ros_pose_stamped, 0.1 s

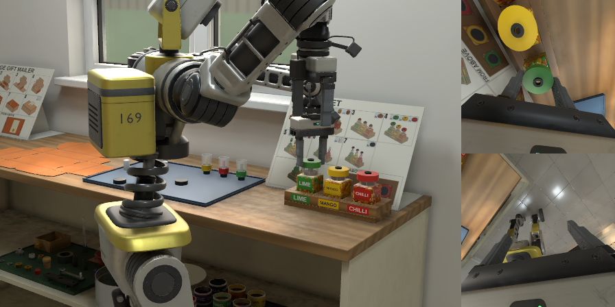R 279 -197 1180, 0 0 -100, 0 -100 0, 110. L 500 202 974, 0 0 -100, -100 1 0, 55. Base. Camera -405 -1454 1427, 37 90 -23, 93 -37 1
right_pose: {position: {x: 0.2791, y: -0.1968, z: 1.1795}, orientation: {x: -1.000, y: 0.001, z: -0.001, w: 0.001}}
right_gripper: {position: 0.1100}
left_pose: {position: {x: 0.5000, y: 0.2024, z: 0.9740}, orientation: {x: 0.704, y: -0.710, z: -0.001, w: 0.001}}
left_gripper: {position: 0.0549}
base: {forward: 0.0000, left: 0.0000, turn_left: 0.000}

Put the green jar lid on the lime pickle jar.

left_pose: {position: {x: 0.5000, y: 0.2024, z: 0.9731}, orientation: {x: 0.557, y: -0.831, z: -0.001, w: 0.001}}
left_gripper: {position: 0.0494}
base: {forward: -0.0001, left: 0.0000, turn_left: 0.000}
